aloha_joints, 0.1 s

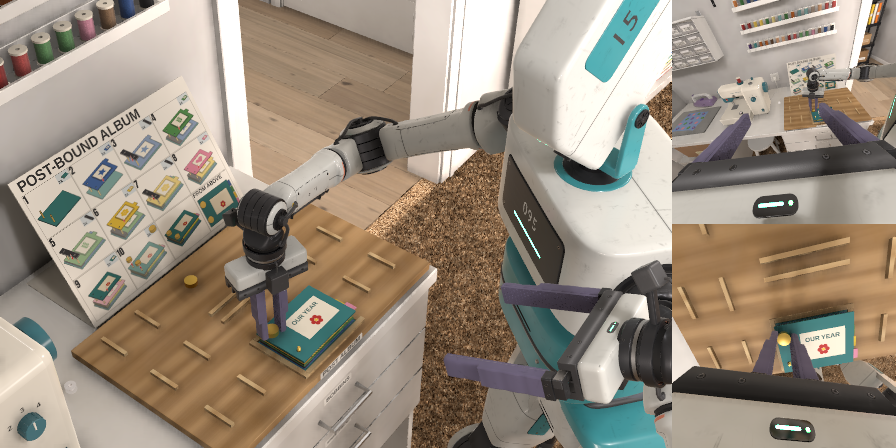R joints 56 34 -56 92 -117 103 116, 492 -199 69, 0 0 -100, -94 -35 0, 24. L joints 26 64 51 141 -60 90 15, 296 230 481, 66 -66 -37, -72 -69 -6, 128. Torso joints 363. Base. Camera 609 899 1279, -15 -73 -66, -98 21 -1
[0.457, 1.115, 0.885, 2.453, -1.049, 1.569, 0.270, 1.00, 0.983, 0.597, -0.979, 1.611, -2.048, 1.794, 2.024, 0.19, 0.363, 0.000, 0.000, 0.000]

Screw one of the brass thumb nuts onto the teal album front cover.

[0.457, 1.118, 0.883, 2.451, -1.049, 1.567, 0.270, 1.00, 0.970, 0.591, -0.961, 1.612, -2.062, 1.803, 2.481, 0.10, 0.363, 0.000, 0.000, 0.000]
